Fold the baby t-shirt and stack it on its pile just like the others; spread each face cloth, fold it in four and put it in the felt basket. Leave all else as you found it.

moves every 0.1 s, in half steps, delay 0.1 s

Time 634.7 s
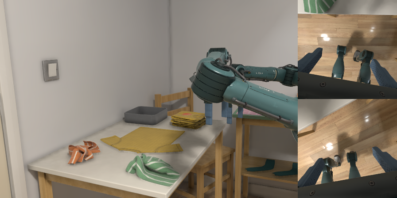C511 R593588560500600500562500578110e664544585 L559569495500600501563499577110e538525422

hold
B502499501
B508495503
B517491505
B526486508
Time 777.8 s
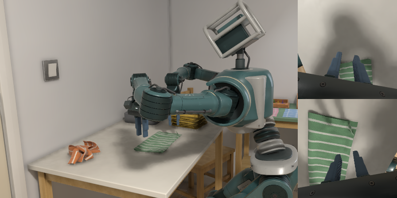C511 R527598585501600500600499504027e557541654 L490590528500600500432500573027e504544454

R466502463498464501500 L440480488500534506500e500490503
R465504459498464501500 L437480490500534506503
R465506456500464500500 L433478491500536506500
R464506454500462500500 L431480493500536506500
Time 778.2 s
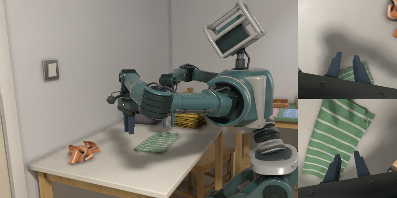C511 R520598577500600500595500530030e551542646 L477585525496600501453498588030e504543454

R463506453500462500500 L431482496501536504500
R463508456500464503500 L433484499502536506500
R465508459500464503500 L435486500501536507500
R469508460500464500500 L440488503500536506500
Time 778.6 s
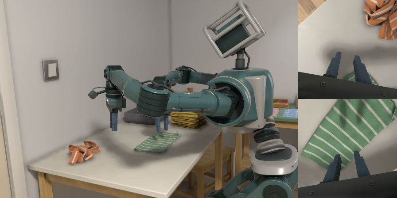C511 R512600567500600500583500555030e545544635 L462581524493600503478495597030e502542458

R473510465500464500500 L445492507500534506500
R476510468500468500500 L448494507501532507500
R478510471500474500500 L451494507498528507500
R481512474500480500500 L457496508498526507500
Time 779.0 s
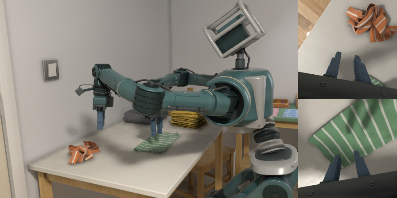C511 R506602558500600500564499577030e541546624 L449579526489599506506495600030e498541464

R481516477498482501500 L458498509498524507500
R482518479498482501500 L460498508498524507500
R485518479500482500500 L464498510500524506500e491490521
R486518480500482500500 L465496508500522506500
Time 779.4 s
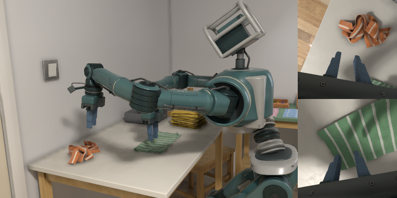C511 R502605554500600500554500584030e540548619 L441578528486599506523497597030e496541468

R487518482500482500500 L467496510498522507500
R488520486500484500500 L469500510500522506500
R490518488500486500500 L473500512500520506500
R494514490498490501500 L481500508498514504500
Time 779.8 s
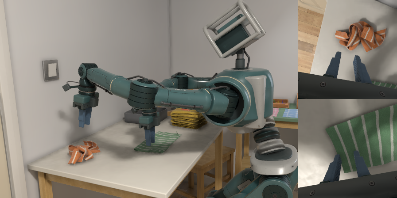C511 R499609550501600500543500590030e539551614 L433578530483598509539499592030e494540472

R498506494498494501500 L491500505
hold
R500500500 L499500498
hold
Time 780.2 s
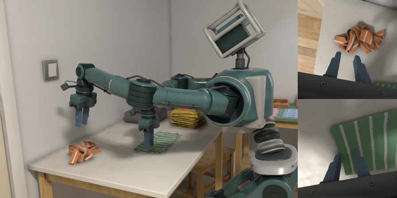C511 R498611548500600500538500593030e538552613 L431578531482598509545500589030e494540474

L500500500
R501504502
R503512500
R504518502
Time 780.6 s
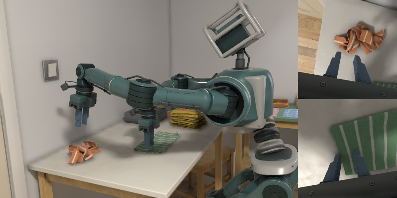C511 R498611549500600500538500592030e538552613 L431578531482598509544500590030e494540474

R504520502
R504518502
R503514500
R501510502
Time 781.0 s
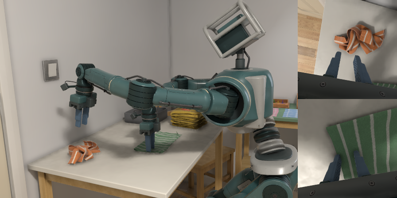C511 R499615549500600500538500592030e538554614 L431578531482598509544500590030e494540474

R501510502502500499500
hold
R501508502
R501506502502500499497
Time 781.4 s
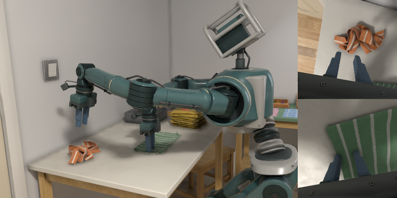C511 R499615549500600500538500592030e538554614 L431578531481598509544500590030e494540474

R503506503
R502506506502500499496
R504506507
R504506507502500499496
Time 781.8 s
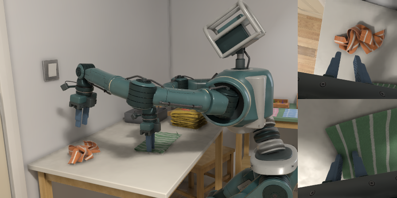C511 R499615549500600500538500592024e538554614 L431578531482598509544500590030e494540474

R502506506
R502506506502500499496
R504506507
R504506507500500500496
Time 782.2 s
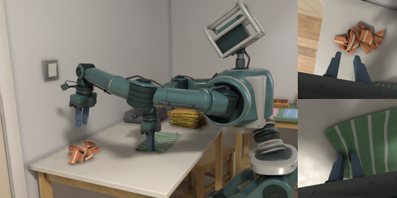C511 R500615550500600500538500592016e539554615 L431578531481598509544500590030e494540474

R502506506
R501506507502500499494
R502506509502500499494
hold
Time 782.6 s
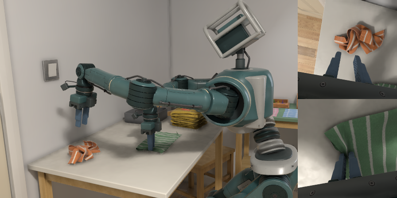C511 R500615551500600499538501593005e539554616 L431578531481598509544500590030e494540474

hold
R501504502
hold
R501506502502500499495
hold
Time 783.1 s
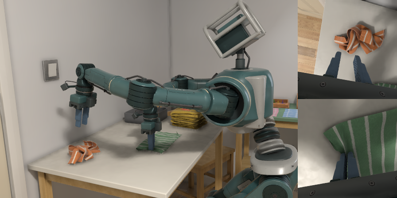C511 R501615552500600500538500592003e539554617 L431578531482598509544500590030e494540474

hold
R501496504500500500500
R502486506498502501500
R502476509497502503500
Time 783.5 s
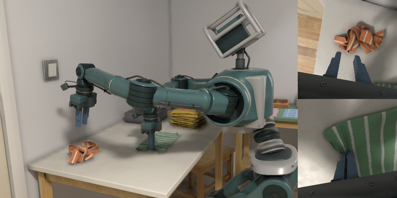C511 R501615552500600500538500592002e539553618 L431578531482598509544500590030e494540474

R503470510496500501500
R505470512496500501500
R506470513494500502500
R506472516493500504500
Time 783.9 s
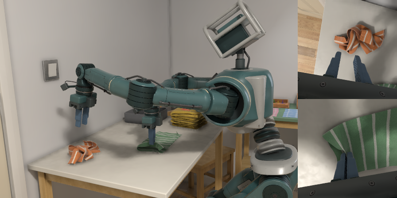C511 R501609554499600497539503592002e540551621 L431578531482598509544500590030e494540474

R506474516494500502500
R507478515494500502500
R506482513
R504490507498500501500
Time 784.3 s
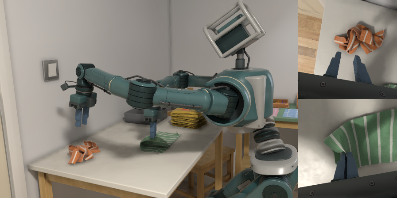C511 R503603557496600492538509592002e542549628 L431578531482598509544500590030e494540474

R501496502
hold
hold
R497510497502500499500
R496522493503500497500
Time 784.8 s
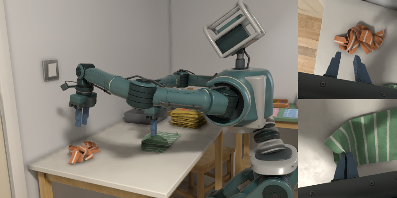C511 R503602558496600492538510592002e542548629 L431578531482598509544500590030e494540474

R498528491506500498500
R499526493506500498500
R499524496506500498500
R499524496
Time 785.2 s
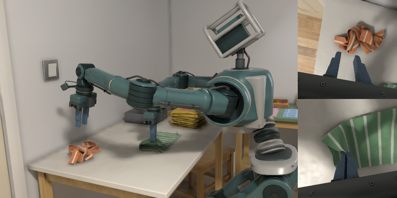C511 R503607557497600495539506592002e541550626 L431578531482598509544500590030e494540474

R499524496503500497500
R499522496503500497500
R500518497504500499500
R499514498504500499510
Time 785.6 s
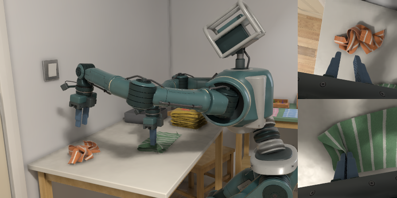C511 R503612556499600498539502592002e540552623 L431578531482598509544500590030e494540474

R499508496502500499507
R498502494500500500514
R498500494500500500500
R496500493500500500513
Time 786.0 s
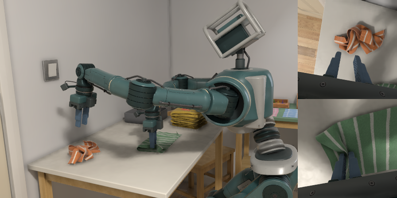C511 R502614555500600499539501592017e540553621 L431578531482598509544500590030e494540474

R498500491
R497500490500500500509
R495500491
R495500491
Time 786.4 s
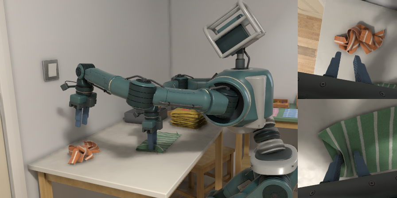C511 R502614553500600500539501592034e539553619 L431578531482598509544500590030e494540474

hold
hold
hold
R500502500
R500504497
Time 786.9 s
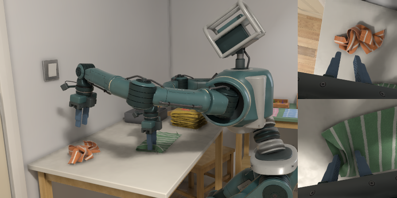C511 R501614552500600500539500592035e539553618 L431578531482598509544500590030e494540474

R500508497
R499508498
R499508498
R500508497
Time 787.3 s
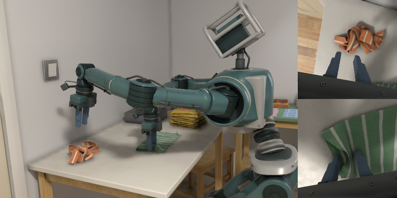C511 R501615552500600500539501592035e539554617 L431578531482598509544500590030e494540474

R502508499500500500497
R500508500500500500509
R500508500500500500497
R501506502
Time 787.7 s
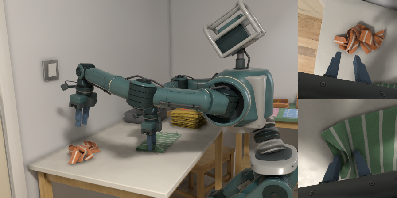C511 R501615552500600500539500592034e539554617 L431578531481598509544500590030e494540474

R501506504499500498490
R502506506
R502506506500500500497
R502506506
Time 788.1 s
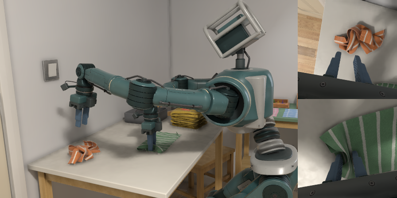C511 R501615552500600500539500592023e539554618 L431578531482598509544500590030e494540474

R502506506500500500496
R502506506
R502506506500500500495
R502508506
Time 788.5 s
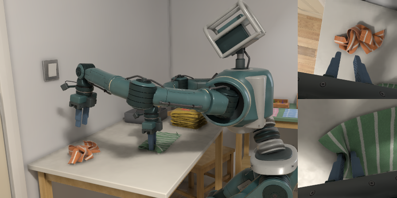C511 R501615553500600500539500592017e539554619 L431578531481598509544500590030e494540474

R502506506500500500494
R504506507499500498494
R502508506
R501508504502500499500
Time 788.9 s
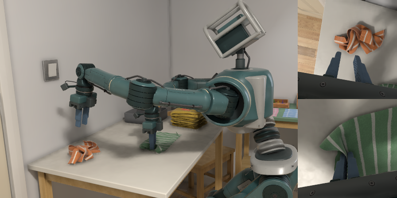C511 R502615554500600499539501592004e539554620 L431578531481598509544500590030e494540474

R501506504
hold
hold
hold
R501496504500500500500
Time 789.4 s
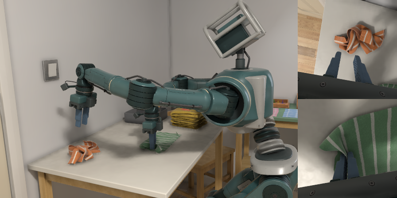C511 R502615554500600499539501592004e539554620 L431578531481598509544500590030e494540474

R502486506498500501500
R502478509496500501500
R502472509496500501495
R505470512496500501500
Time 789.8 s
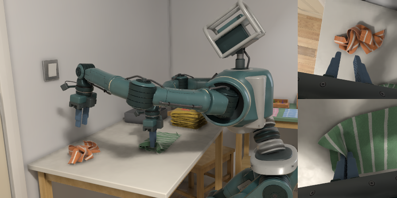C511 R502612556499600498539503592003e540552623 L431578531482598509544500590030e494540474

R506470513494500502500
R504472515493500504500
R506474516494500502500
R506476516494500502500
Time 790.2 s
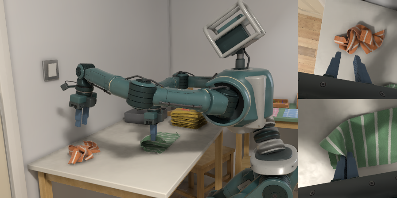C511 R503606558497600494538507592003e542550628 L431578531482598509544500590030e494540474

R506482513
R502490509498500501500
hold
R500500500
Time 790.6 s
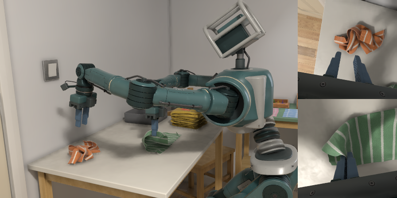C511 R504602561496600491538510592003e543548632 L431578531482598509544500590030e494540474

hold
hold
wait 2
R496510493502500499500
R496520485504500499500
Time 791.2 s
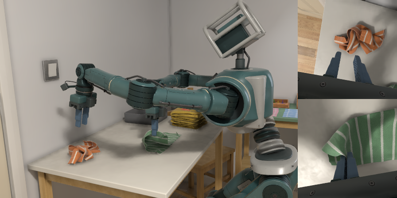C511 R504602561496600491538510592003e543548632 L431578531482598509544500590030e494540474

R494526484506500498500
R496526485506500498500
R497526487506500498500
R497528490506500498500
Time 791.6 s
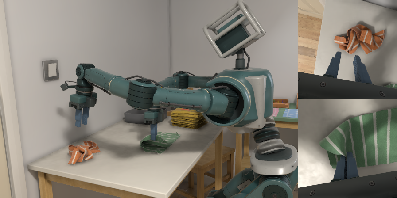C511 R503607558498600495538506592003e541550627 L431578531482598509544500590030e494540474

R496528493506500498500
R498526494504500499510
R498518494502500499504
R498508494502500499506
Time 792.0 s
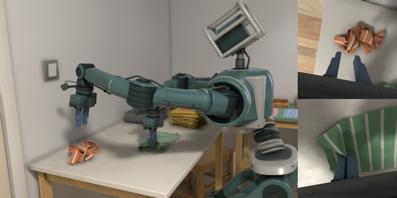C511 R503614556499600499539501592009e540553622 L431578531482598509544500590030e494540474

R498502494
R498502494500500500506
R496500495
R498500494
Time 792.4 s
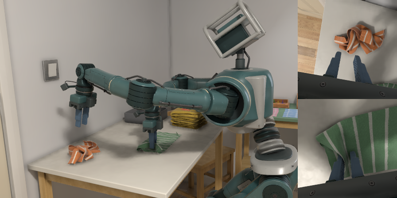C511 R502614555500600500539500592016e540553621 L431578531482598509544500590030e494540474

R495500488
R494500484
R492500478
R489500475
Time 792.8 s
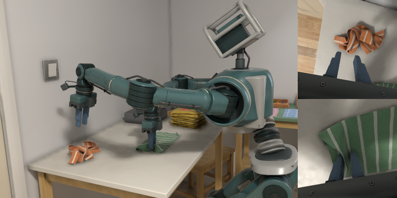C511 R501614552500600500539500592016e539553618 L431578531482598509544500590030e494540474

R487500472
R488500473
R489500475
R492500478
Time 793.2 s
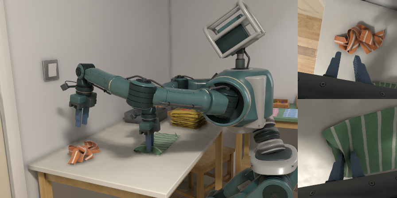C511 R499614547500600500539500592016e538554611 L431578531482598509544500590030e494540474

R496500485
R496498493500500500507
R498494501
R501490507500500500512
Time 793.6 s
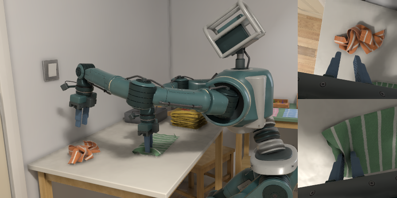C511 R497614543500600500539500592021e538554608 L431578531482598509544500590030e494540474

R502488514
R503488519500500500506
R504492520
R504496517500500500506
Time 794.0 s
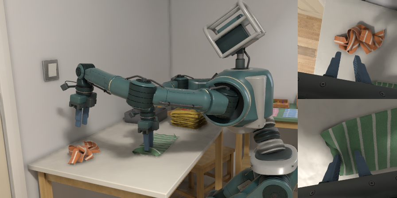C511 R498612546500600500539500592034e538553610 L431578531482598509544500590030e494540474

R505500519
R508502522500500500506
R508504525
R508504525
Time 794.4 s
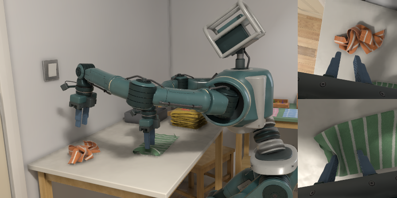C511 R499611550500600499539501592046e539552615 L431578531482598509544500590030e494540474

R506502516
hold
hold
hold
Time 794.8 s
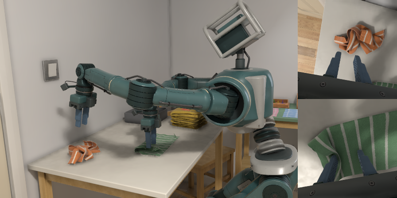C511 R500612554500600499539501592046e539552619 L431578531482598509544500590030e494540474

hold
R494482490
R492462481
R499446496
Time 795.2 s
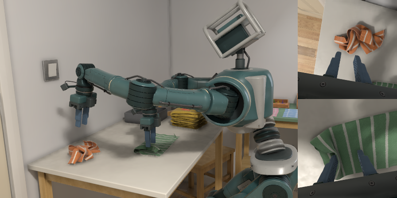C511 R499609552500600500539500592046e539552618 L431578531482598509544500590030e494540474

R508442519
R515458537
R520480546
R522494554
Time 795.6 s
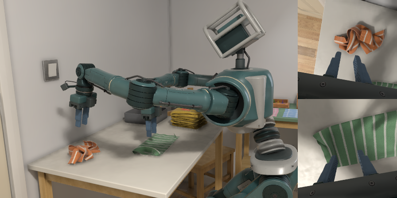C511 R502599558500600500538500592046e541546624 L431578531482598509544500590030e494540474

R526500562
R530502566
R531504571
R530504569
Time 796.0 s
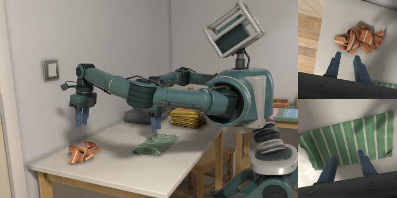C511 R508599570500600499539501592046e545546635 L431578531482598509544500590030e494540474

R529506565
R525510557
R523516552
R520528546
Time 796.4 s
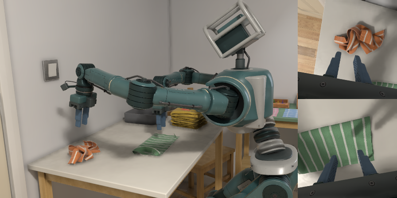C511 R513601584500600499539501592046e552547648 L431578531482598509544500590030e494540474

R515536537
R508526522
hold
hold
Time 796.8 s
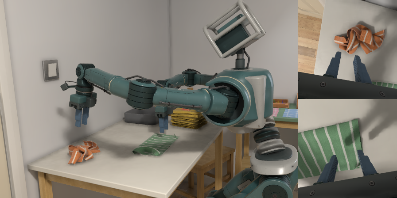C511 R516607590500600499539501592046e557550655 L431578531482598509544500590030e494540474

hold
R500510500
R500522500501500502496
R500526500
R500524500
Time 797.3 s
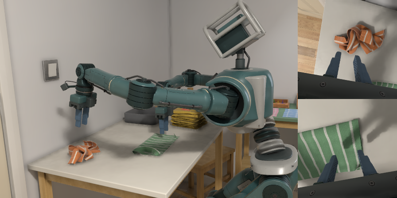C511 R516609590500600500539500592044e557551655 L431578531482598509544500590030e494540474

R500514500
hold
R502500499
hold
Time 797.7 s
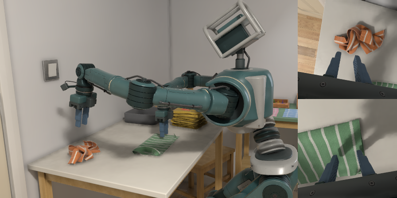C511 R516612590499600500539500592042e557553655 L431578531482598509544500590030e494540474

hold
R500500500502498499500
hold
R500500500500500500500
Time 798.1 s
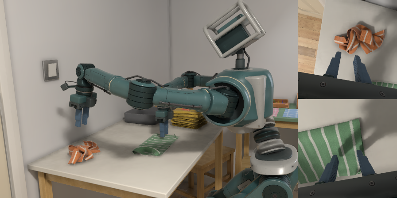C511 R516612590500600501538499593042e556553654 L431578531482598509544500590030e494540474

hold
R500502500
R500508500
R500514500
